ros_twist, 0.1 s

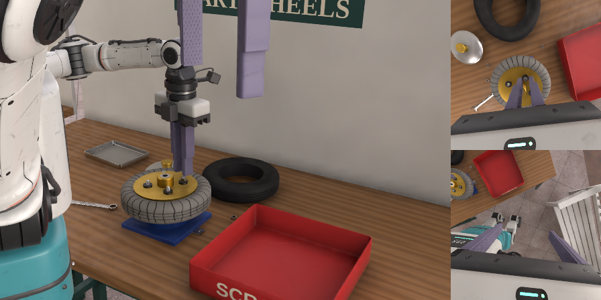R 280 -277 492, 0 0 -100, 0 -100 0, 128. L 436 225 137, 0 0 -100, 33 -94 0, 18. Base. Camera 53 -747 620, 41 82 -39, 90 -44 1

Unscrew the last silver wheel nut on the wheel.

right_twist: {linear: {x: 0.000, y: 0.000, z: 0.000}, angular: {x: 0.00, y: 0.00, z: 0.00}}
right_gripper: {position: 0.128}
left_twist: {linear: {x: 0.000, y: 0.000, z: 0.000}, angular: {x: -0.01, y: 0.00, z: -2.23}}
left_gripper: {position: 0.018}
cmd_vel: {linear: {x: 0.000, y: 0.000}, angular: {z: 0.00}}
